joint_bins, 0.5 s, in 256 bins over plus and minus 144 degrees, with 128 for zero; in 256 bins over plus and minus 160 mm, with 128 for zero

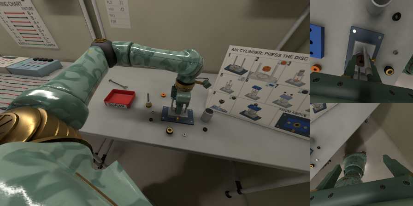R joints 146 45 -102 100 -104 129 -171, 464 -227 263, 0 0 -100, 0 -100 0, 110. L joints 113 44 -98 109 129 -105 40, 495 189 48, -1 1 -100, -85 -53 0, 26. Torso joints 219. Base. Head 42 44. Camera 181 55 396, 54 48 -69, 67 -75 0

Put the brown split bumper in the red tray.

128 128 128 128 128 128 128 255 139 127 128 125 142 120 130 0 128 128 128 128 128 128
